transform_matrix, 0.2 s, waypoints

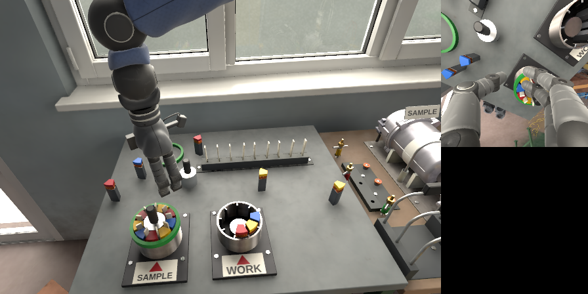R 739 12 134, -2 -2 -100, -100 0 2, 31, tips 0 -28 177, 15 26 179, -15 26 179. Base. Camera 281 110 593, 67 -39 -63, -53 -85 -4
matrix: 0.000 -1.000 -0.020 0.739 -1.000 0.000 -0.016 0.012 0.016 0.020 -1.000 0.134; gripper: 0.031; thumb: 0.000 -0.028 0.177; index: 0.015 0.026 0.179; middle: -0.015 0.026 0.179
base: 0.000 0.000 0.000

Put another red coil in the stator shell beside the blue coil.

matrix: -0.461 -0.887 -0.001 0.836 -0.887 0.461 -0.007 0.093 0.006 -0.002 -1.000 0.134; gripper: 0.032; index: 0.015 0.027 0.179; middle: -0.015 0.026 0.178
base: 0.000 0.000 0.001
